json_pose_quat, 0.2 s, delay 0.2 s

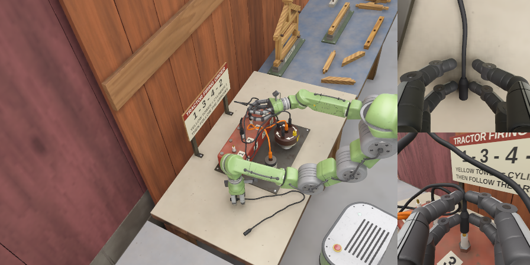R 670 114 177, 61 79 -2, 79 -61 0, 1, tips 19 -8 148, 18 9 148, -18 13 146, -18 -11 145. L 505 443 7, -2 -2 -100, -62 79 0, 20, tips 18 18 146, 18 -18 146, -18 -16 146, -18 16 146. Base. Camera -132 1077 1423, 54 -42 -73, -73 -66 -16
{"right": {"position": [0.670, 0.114, 0.177], "rotation": [0.311, -0.640, -0.314, -0.629], "gripper": 0.001, "thumb": [0.019, -0.008, 0.148], "index": [0.018, 0.009, 0.148], "middle": [-0.018, 0.013, 0.146], "ring": [-0.018, -0.011, 0.145]}, "left": {"position": [0.505, 0.443, 0.007], "rotation": [0.015, 0.326, -0.945, 0.005], "gripper": 0.020, "thumb": [0.018, 0.018, 0.146], "index": [0.018, -0.018, 0.146], "middle": [-0.018, -0.016, 0.146], "ring": [-0.018, 0.016, 0.146]}, "base": [0.000, 0.000, 0.000]}

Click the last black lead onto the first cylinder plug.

{"right": {"position": [0.670, 0.114, 0.172], "gripper": 0.000, "thumb": [0.018, 0.024, 0.127], "index": [0.018, -0.032, 0.117], "middle": [-0.018, -0.026, 0.121], "ring": [-0.018, 0.026, 0.121]}, "left": {"position": [0.504, 0.442, 0.005], "rotation": [0.016, 0.326, -0.945, 0.006], "gripper": 0.017, "thumb": [0.018, 0.016, 0.147], "index": [0.018, -0.015, 0.146], "middle": [-0.018, -0.018, 0.147], "ring": [-0.018, 0.018, 0.147]}}
